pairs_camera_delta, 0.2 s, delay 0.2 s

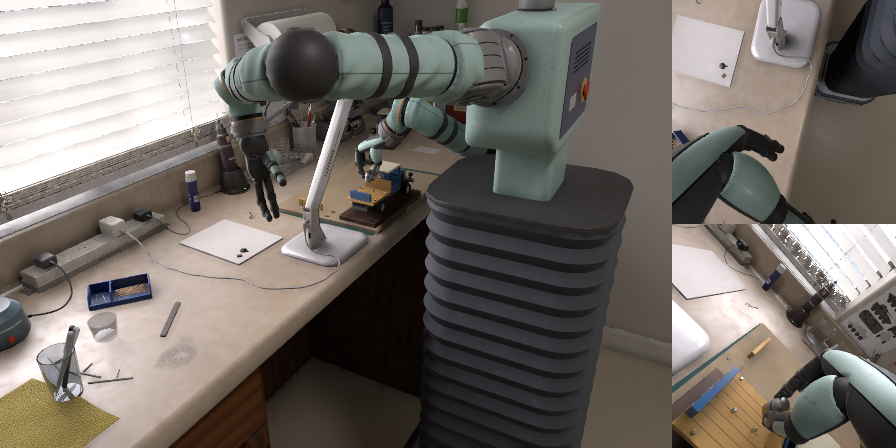R 79 -119 1409, 1 90 44, -82 -24 51, 4, tips 13 28 104, 13 51 105, 6 38 53. L -101 -44 985, 41 81 -41, 24 -53 -81, 81, tips 13 10 103, 18 -89 104, 3 -90 105. Base. Camera 612, -4 -90 -43

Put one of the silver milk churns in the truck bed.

R: position x=+12 y=+8 z=+1 rotation rx=-0.7 ry=+1.0 rz=-1.9 grip=-4 thumb thumb_x=+1 thumb_y=+8 thumb_z=-3 index index_x=+1 index_y=-9 index_z=-3 middle middle_x=+0 middle_y=+0 middle_z=+1 | L: position x=+0 y=+0 z=+1 rotation rx=+0.0 ry=+0.0 rz=+0.0 | base forward=+0 left=+0 turn_left=+0.0
